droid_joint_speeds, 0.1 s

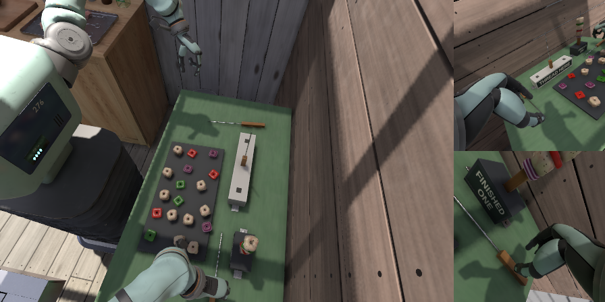R joints 73 61 -78 100 -162 78 -139, 575 -259 63, 1 -26 -97, 100 4 0, 19, tips 13 18 105, 13 61 105, 5 36 63. L joints 56 129 -67 127 158 -34 -9, 363 364 232, -7 -42 -90, -99 17 0, 20, tips 13 -17 104, 12 -62 106, 6 -36 62. Torso joints 235. Base. Camera 566 -230 751, -4 51 -86, 98 17 6

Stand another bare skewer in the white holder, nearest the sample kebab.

[0.00, 0.00, 0.00, 0.00, 0.00, 0.00, 0.00, 0.77, 0.000, 0.000, 0.000, 0.000, 0.000, 0.000, 0.000, 0.000, 0.000, 0.00, 0.00, 0.00, 0.00, 0.00, 0.00, 0.00, 0.75, 0.000, 0.000, 0.000, 0.000, 0.000, 0.000, 0.000, 0.000, 0.000, 0.000, 0.000, 0.000, 0.00]
